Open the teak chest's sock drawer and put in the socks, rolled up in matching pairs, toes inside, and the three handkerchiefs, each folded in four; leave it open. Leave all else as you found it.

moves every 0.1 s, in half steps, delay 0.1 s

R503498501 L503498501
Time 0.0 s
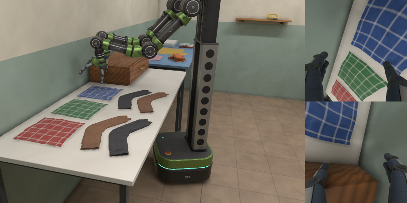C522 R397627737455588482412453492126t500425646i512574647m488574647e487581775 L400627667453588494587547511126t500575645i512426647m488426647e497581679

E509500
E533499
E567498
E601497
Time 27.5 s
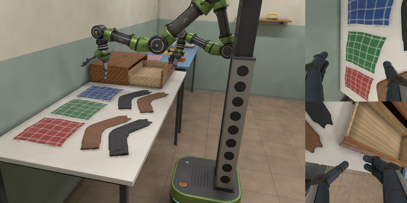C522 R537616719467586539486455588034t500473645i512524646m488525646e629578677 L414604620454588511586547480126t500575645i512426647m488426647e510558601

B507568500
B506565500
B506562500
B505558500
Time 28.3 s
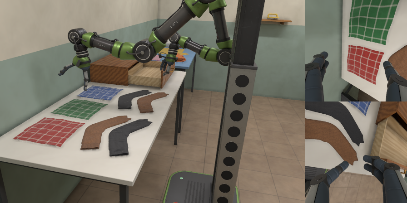C522 R521615671467586539486455588034t500473645i512524646m488525646e612578628 L398604572454588511586547480126t500575645i512426647m488426647e493558552

B503530500
B502524500
B502517500
B501510500
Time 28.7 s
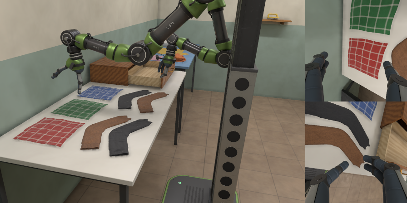C522 R517616660467586539486455588034t500473645i512524646m488525646e608578615 L394604560454588511586547480126t500575645i512426647m488426647e489558539

hold
hold
hold
hold
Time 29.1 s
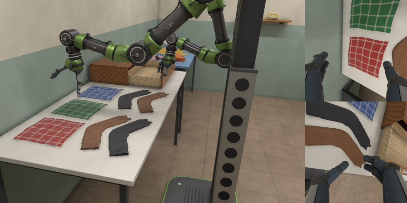C522 R516616659467586539486455588034t500473645i512524646m488525646e607578612 L394604559454588511586547480126t500575645i512426647m488426647e488558536

hold
hold
E494502
E473506
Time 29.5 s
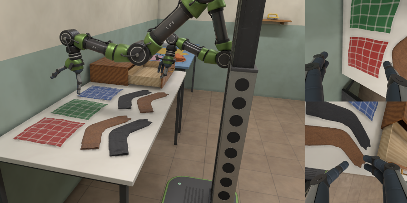C522 R516616659467586539486455588034t500473645i512524646m488525646e607578613 L394604559454588511586547480126t500575645i512426647m488426647e488558537

E442514
E410521
E392525
E392524
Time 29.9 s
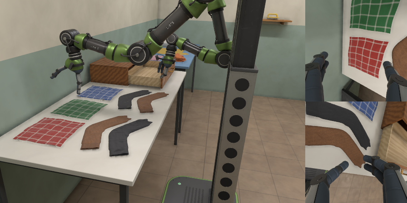C522 R516616659467586539486455588034t500473645i512524646m488525646e607578612 L394604559454588511586547480126t500575645i512426647m488426647e488558536

E414519
E447512
hold
hold
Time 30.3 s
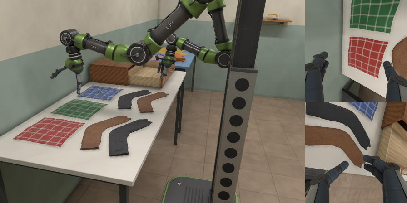C522 R516616659467586539486455588034t500473645i512524646m488525646e607578612 L394604559454588511586547480126t500575645i512426647m488426647e488558536

hold
hold
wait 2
R493500506498502499500 L511508510500494502500t500499500i500501500m500501500
R482502510495504497500 L520518522501488504500t500492503i500506502m500506502
